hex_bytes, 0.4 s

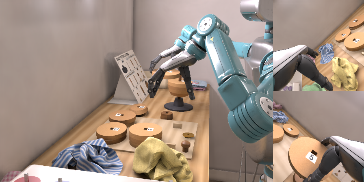R 146 278 1523, -5 98 -18, -100 -4 4, 96, tips 16 -22 117, 22 117 117, 5 114 120. L 112 237 939, 0 100 0, 98 0 -22, 96, tips 15 12 123, 21 -106 124, 4 -106 125. Base. Camera 1289, 1 24 97, 100 -2 0

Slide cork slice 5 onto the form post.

61471738F83D7FB6F9000800800800800800800800800800800800800800800800000800800800800800800800800800800800800
